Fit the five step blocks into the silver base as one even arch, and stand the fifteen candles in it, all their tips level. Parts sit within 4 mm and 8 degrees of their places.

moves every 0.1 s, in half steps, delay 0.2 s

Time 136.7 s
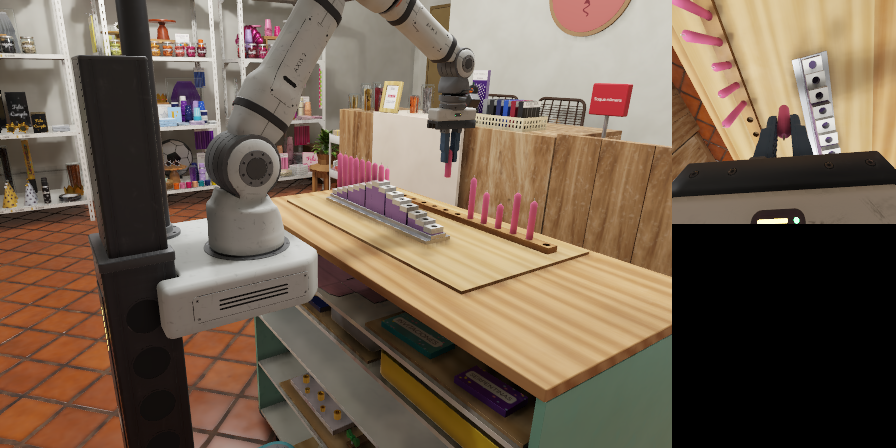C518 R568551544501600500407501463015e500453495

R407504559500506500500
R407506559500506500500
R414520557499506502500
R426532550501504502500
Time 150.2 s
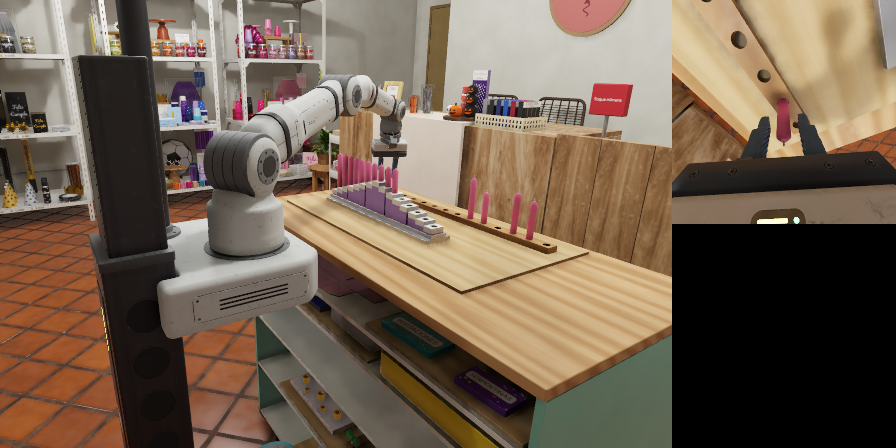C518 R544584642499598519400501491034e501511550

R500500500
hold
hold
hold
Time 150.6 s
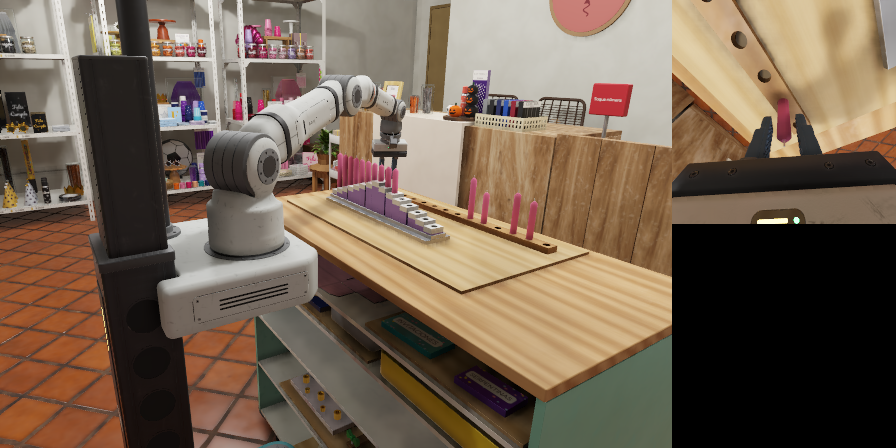C518 R544584642499598519400501491023e501511550

hold
R500496500
R500492500500500500494
R500478500
R499450498
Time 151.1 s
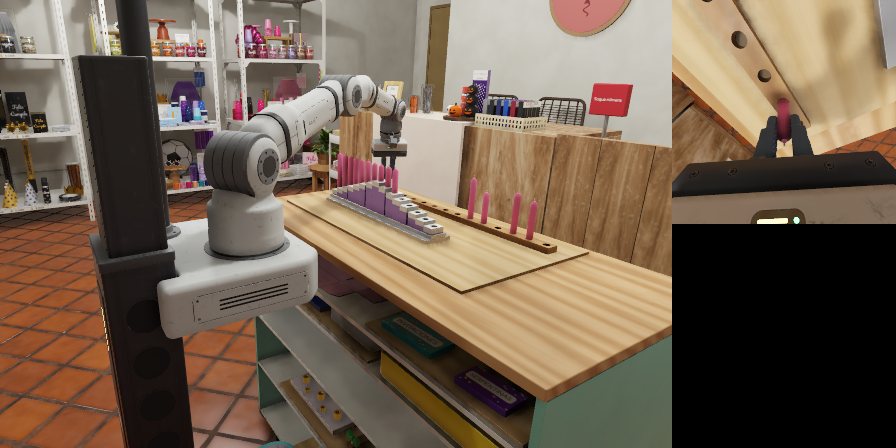C518 R544583642499598519400501491015e501511550

R502428484500496500500
R510418455500492500500
R518426426500488500500
R524442405500486500500
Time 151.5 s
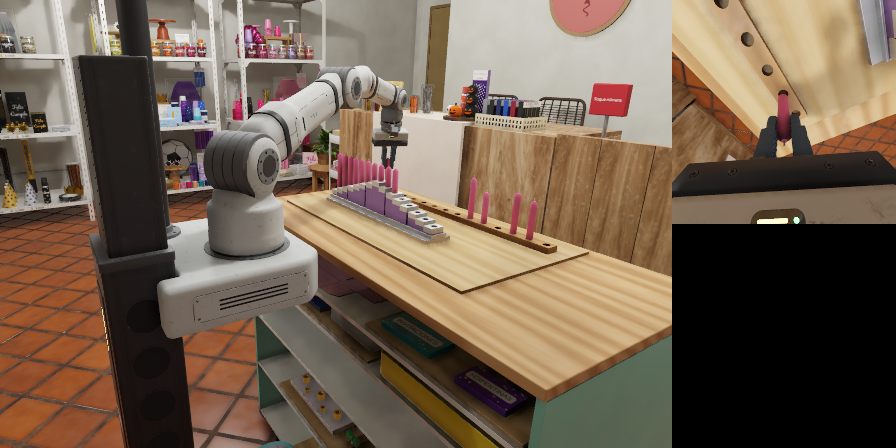C518 R544573640499598519401501489015e501507549

R528462393500486500500
R529474390500486500500
R527476387500488500500
R527476387498488499500
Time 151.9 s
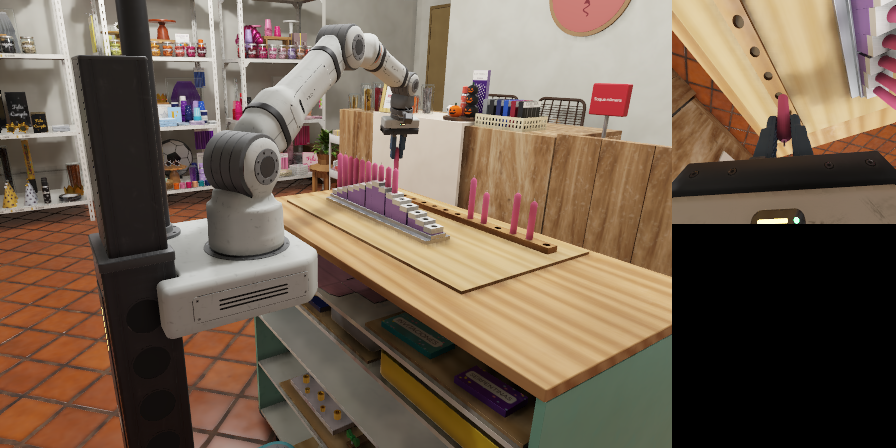C518 R549563621497598519402501480015e501484536

R529478388498486499500
R529478388498486501500
R527478387499486502500
R527476387500486500500
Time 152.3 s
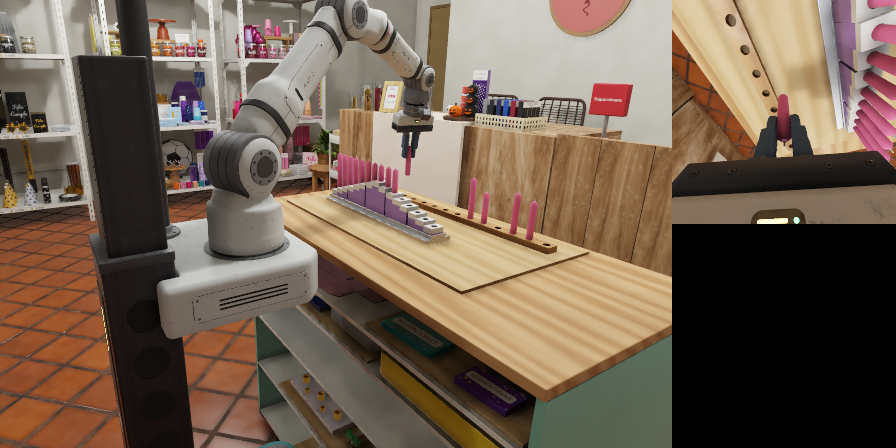C518 R555557594495598519405501469015e502467518

R521476387498486499500
R508476388498488499500
R484476392498488499500
R452478404500486500500
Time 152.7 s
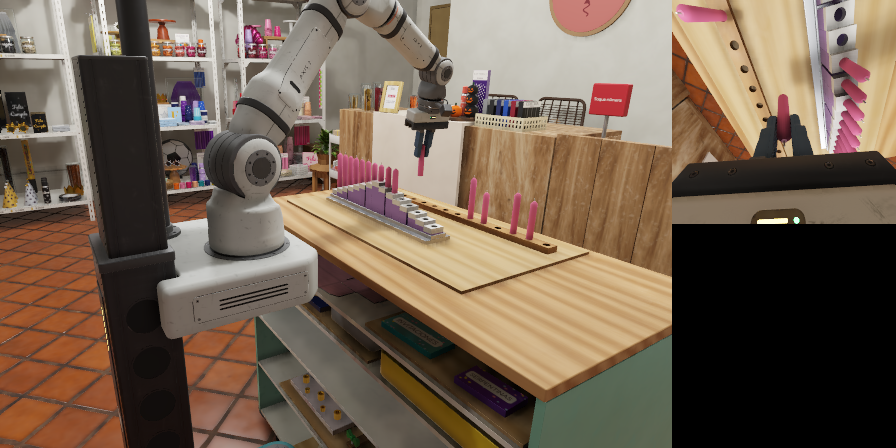C518 R559553571493598518408501460015e500457504

R430492422498486499500
R426528444498486501500
R442556463498488501500
R468566481499492502500
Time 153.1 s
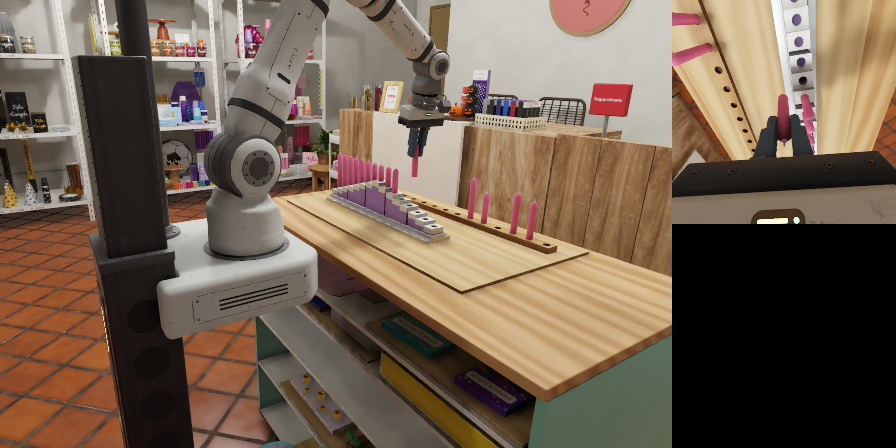C518 R547552554492598517412501452015e491448494

R490550493500496500500
R498526499
hold
hold
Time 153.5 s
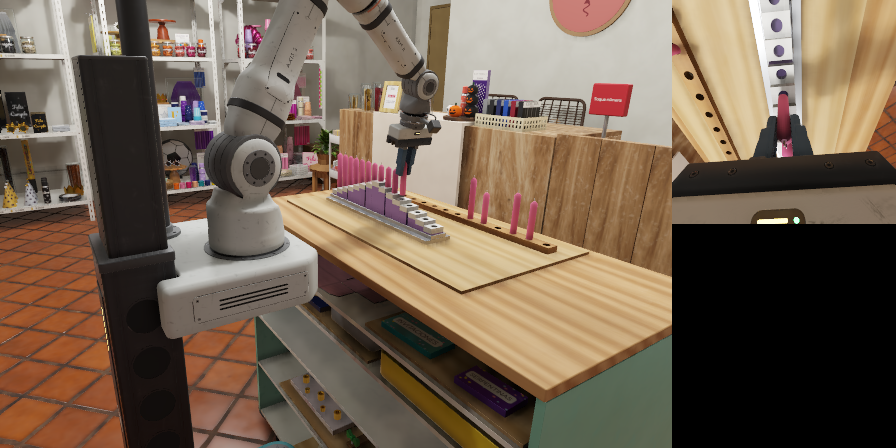C518 R543563552490598516414500448015e492449495

R500500500
hold
hold
R500500500
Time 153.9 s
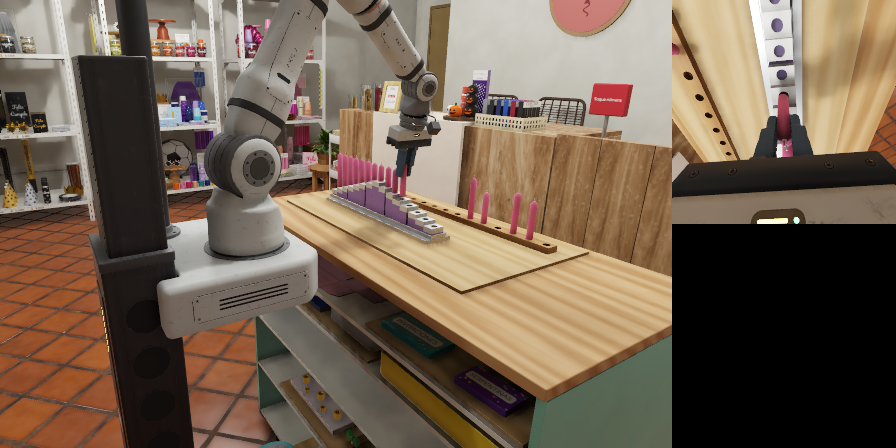C518 R543563552490598516414500448015e492449495

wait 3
R500502500
R498506499
R498510499
R498510499
R500512500
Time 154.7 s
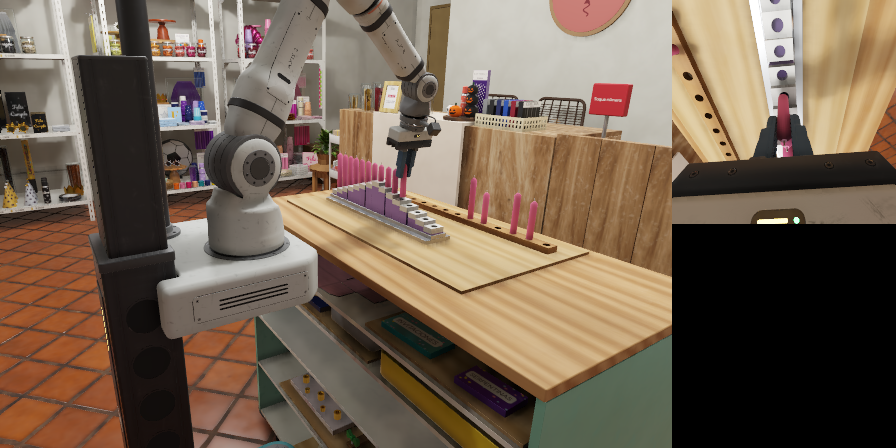C518 R543564552490598516414500448015e492450495

R500512500
R500512500
R500512500
R500512500
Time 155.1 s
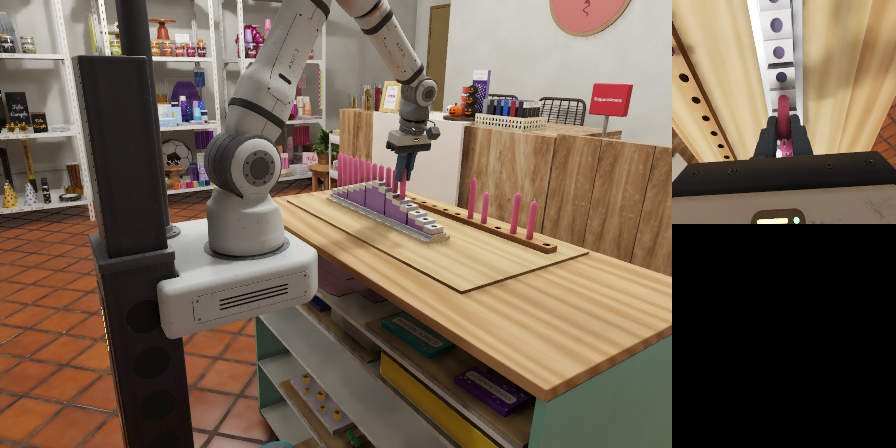C518 R543566552490598516414500448015e493450496

R500510500
hold
hold
R500500500
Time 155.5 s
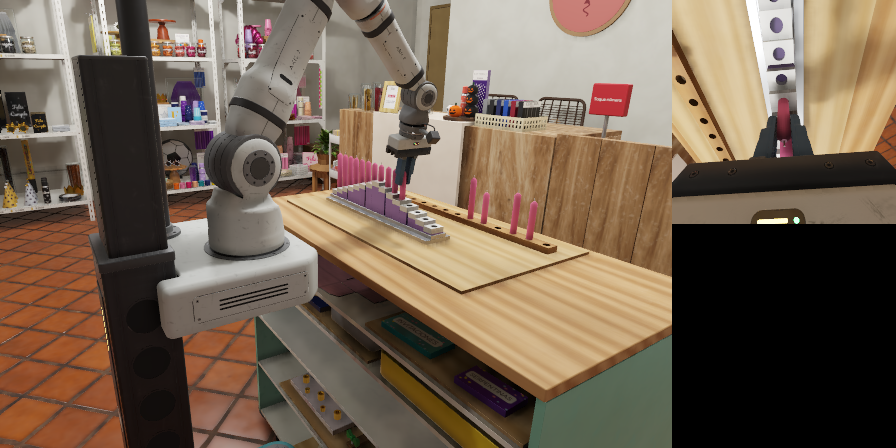C518 R543568552490598516414500448015e494451497

hold
hold
hold
R500500500500500500519
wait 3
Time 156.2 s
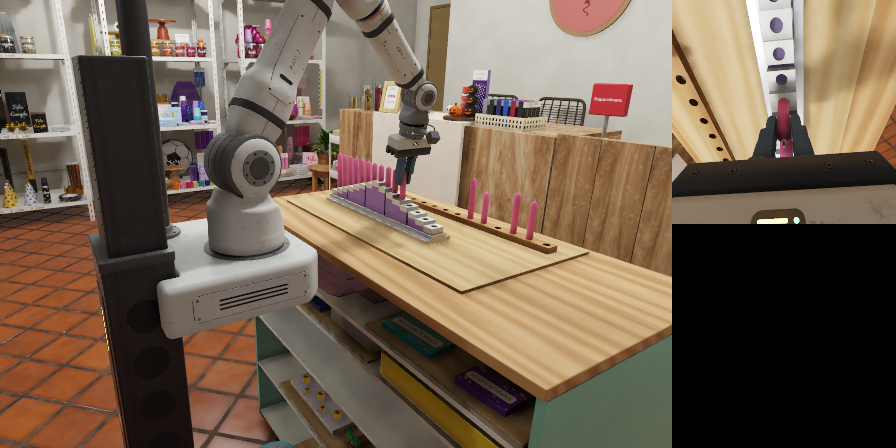C518 R543568552490598516414500448026e494451497

hold
hold
R500492500
R500472500
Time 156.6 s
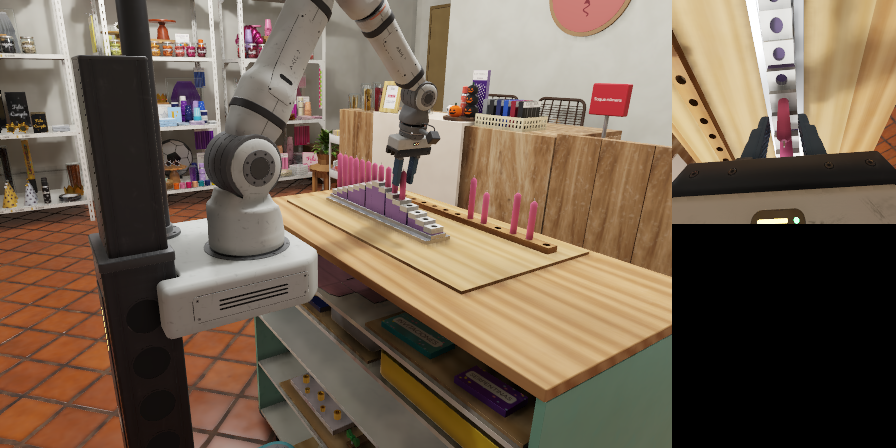C518 R543568552490598516414500448034e494451497

R500448500
R501422498
R513410497
R545420496497500497500
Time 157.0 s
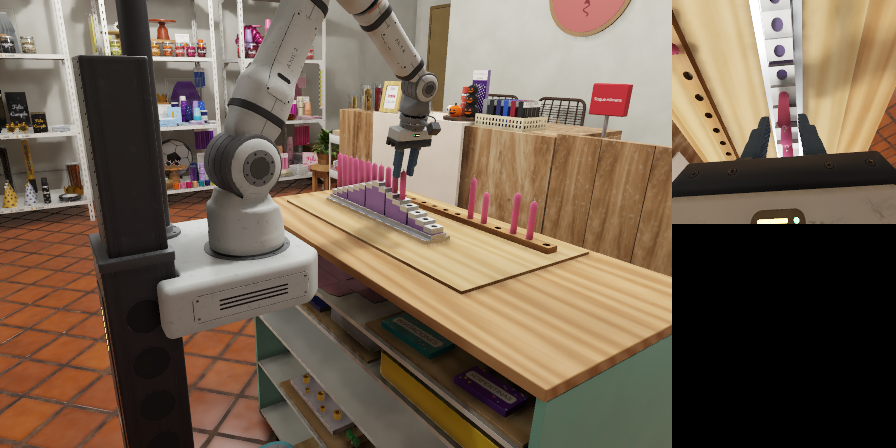C518 R543559552490598516414500448034e490448493

R576446494493500496500
R599478494489500495500
R607500495489500495500
R610510493490500493500
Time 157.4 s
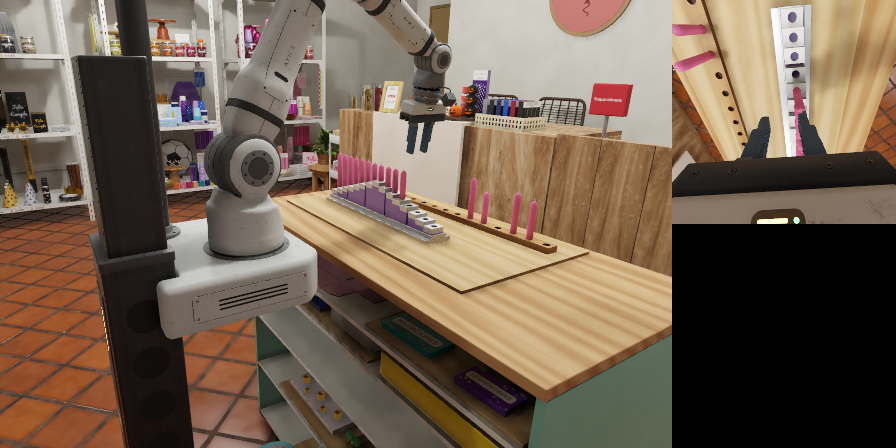C518 R554546551493599513414501448034e491448492

R610510491490500493500
R610510491490500493500
R608518493490500493500
R599538494491500493500
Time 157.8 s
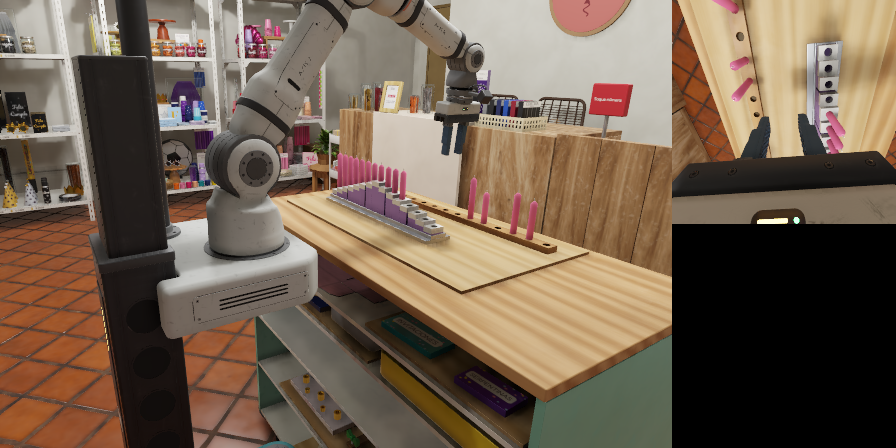C518 R579548550497600504414500448034e508459499

R584558496495500495500
R559580496
R536596498499500498500
R515602500
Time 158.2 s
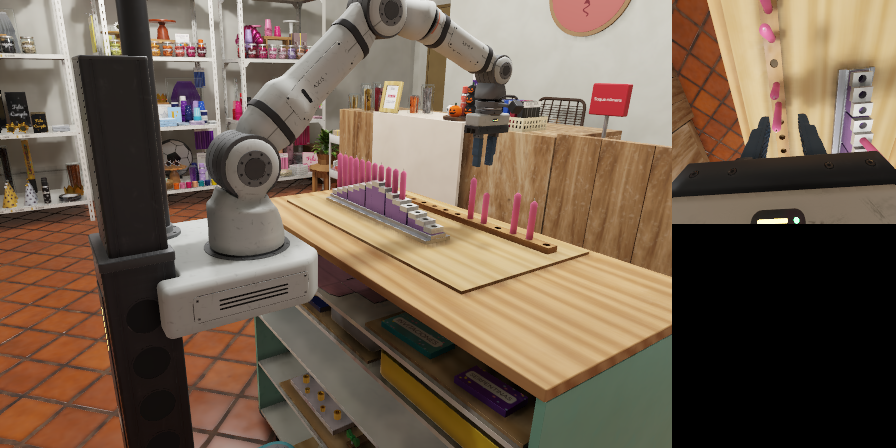C518 R596557549500600500414500448034e518469503

R504594501
R500574500
R498552499
R498526499
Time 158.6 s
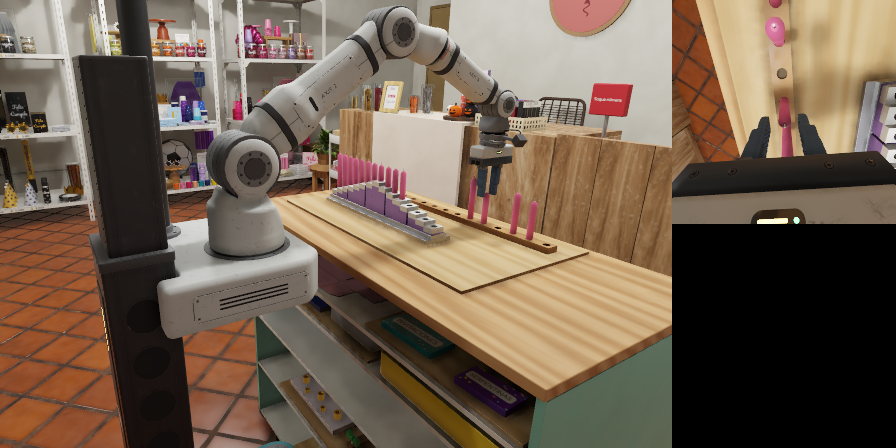C518 R599577548500600500415500448034e525479506

hold
hold
hold
hold
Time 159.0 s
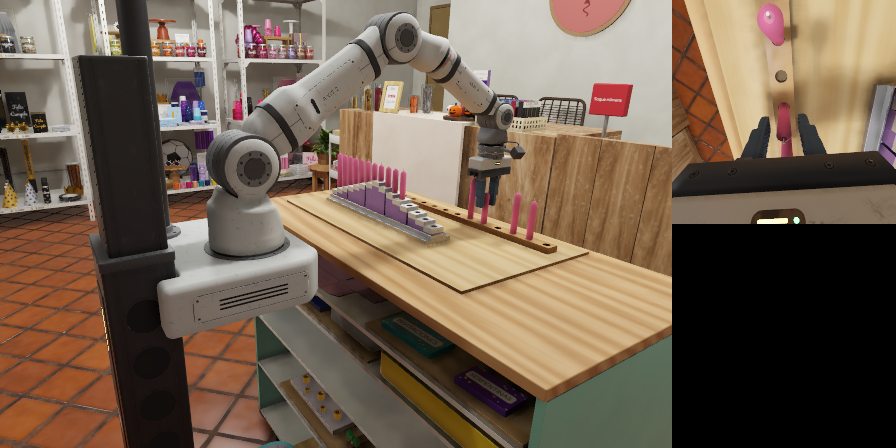C518 R599582548501600500415500448034e527481507

hold
R500498500
hold
R500498500
hold
hold
R498500499500500500476
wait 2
R500498500
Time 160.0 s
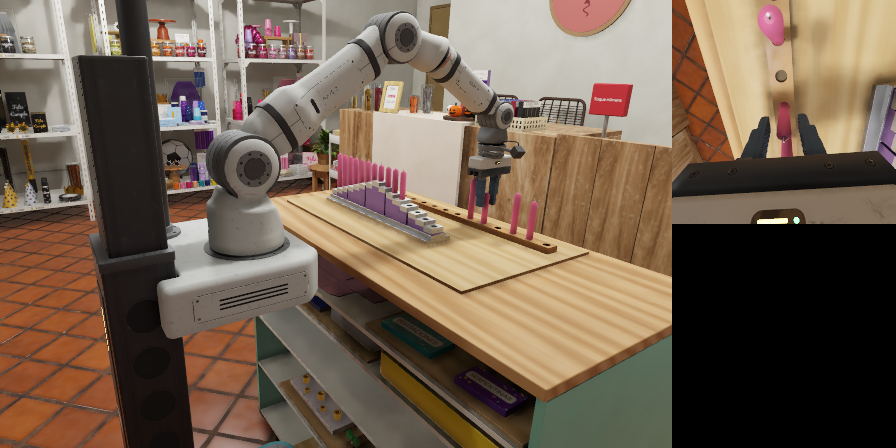C518 R599581548500600500415500448034e527481507

hold
hold
R500498500
R500492500500500500494
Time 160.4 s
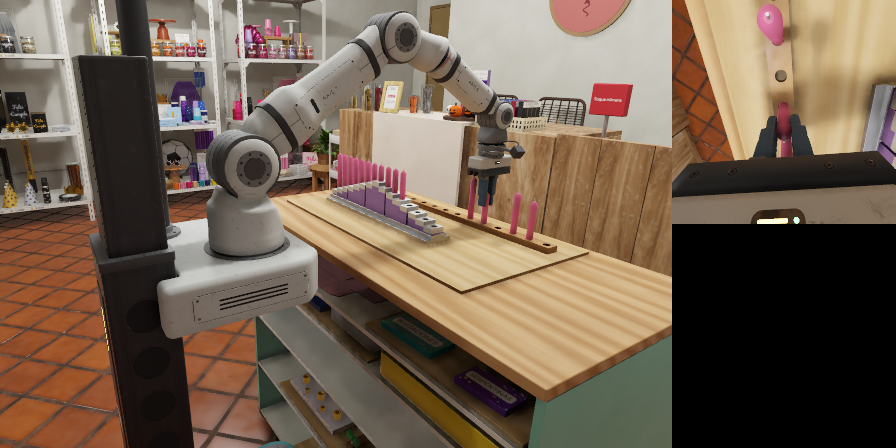C518 R599581548500600500415500448015e527481507

R500480500500500500504
R498454499500502500500
R488430499500504500500
R464416496500508500500
R435418494500510500500
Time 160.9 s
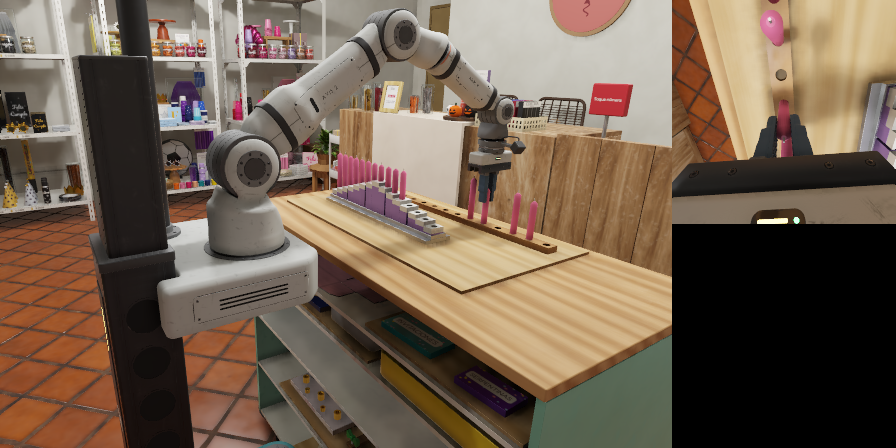C518 R598575548500600500414500449015e524477505

R410432494500512500500
R396446492499512502500
R393458491499512502500
R390464492499512502500
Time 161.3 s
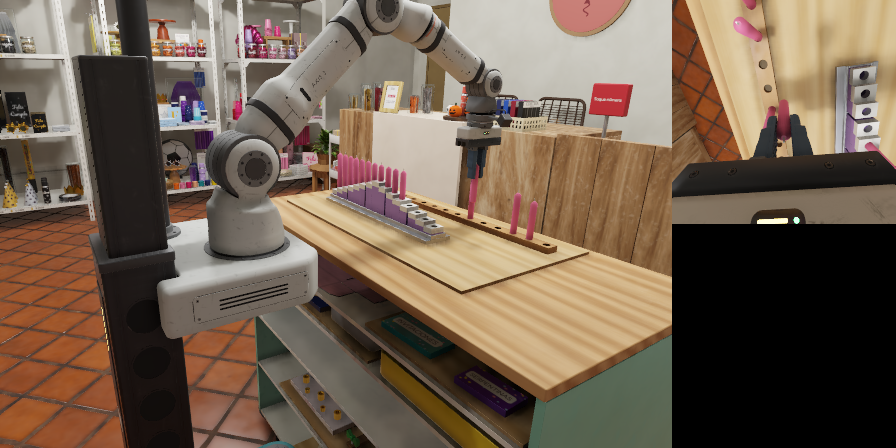C518 R584560547501600500410501455015e510462501

R388468492499512502500
R390480492500512500500
R398510492500512500500
R419538494499512502500
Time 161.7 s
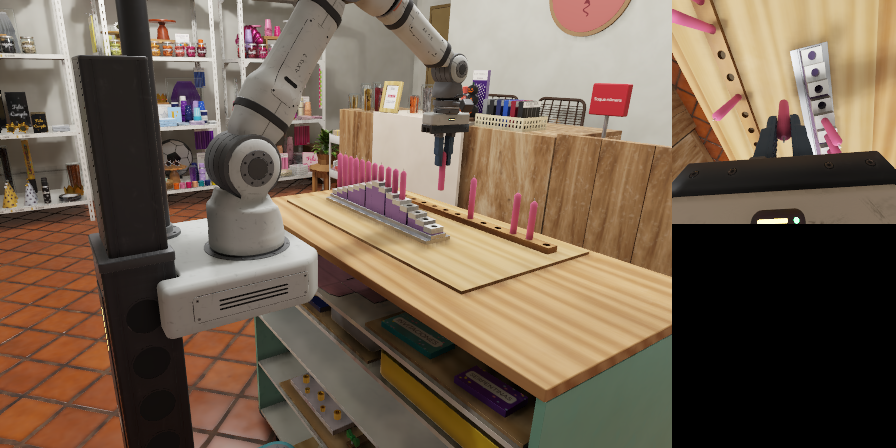C518 R562553546501600500407501463015e494450495

R454552495499508502500
R482548499499504502500
R496530499500502500500
hold
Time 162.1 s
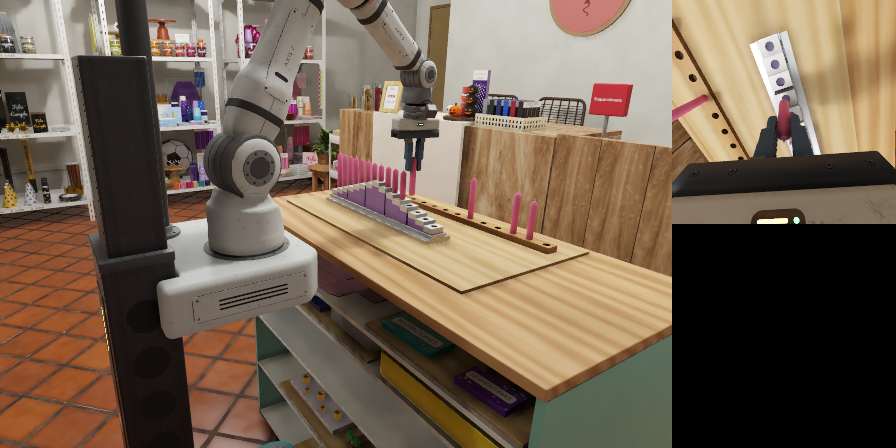C518 R548560544501600500405501470015e490449495

hold
hold
hold
R500506500
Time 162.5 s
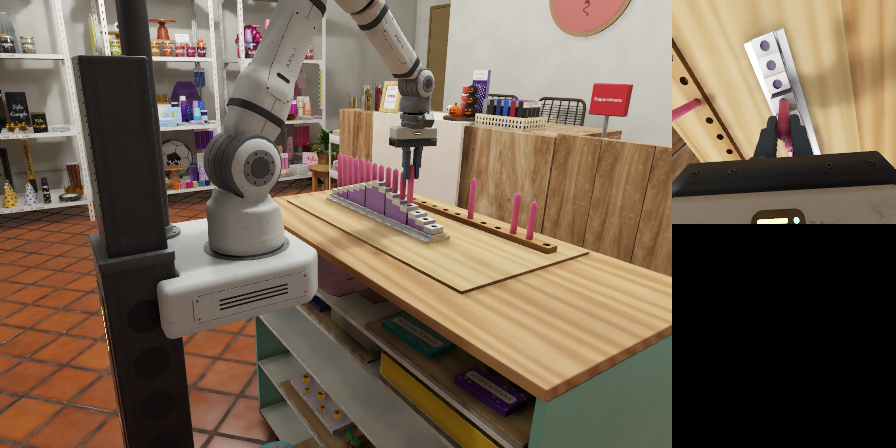C518 R547563544501600500404501470015e491449495

R498510499500498500500
R500512500500486500500
R500510500500472500500
R500510500500466500500
